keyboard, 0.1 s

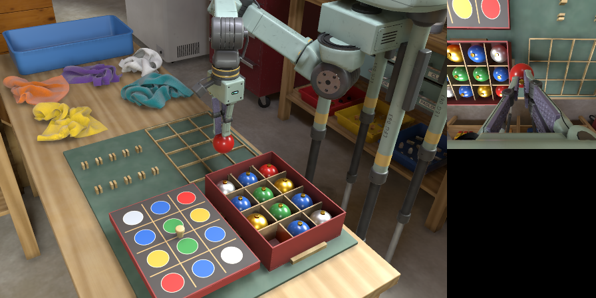R 15 573 903, 0 100 1, -52 -1 85, 8. Base. Camera 751, 1 58 82, 100 -2 0

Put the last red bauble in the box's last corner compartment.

> d10 f1 s21 x1
